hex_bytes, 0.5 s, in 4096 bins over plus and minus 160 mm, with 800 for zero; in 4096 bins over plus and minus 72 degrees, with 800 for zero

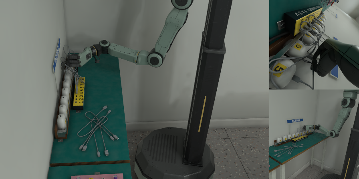R -387 972 1727, -99 11 1, -1 1 -100, 0, tips 21 47 129, 25 63 131, 8 54 76, -13 52 68. Base. Camera 1114, 2 56 83, 100 -4 0

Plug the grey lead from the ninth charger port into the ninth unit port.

8557F77D78028207E7FFF800800800800800800800800800800800800800800800
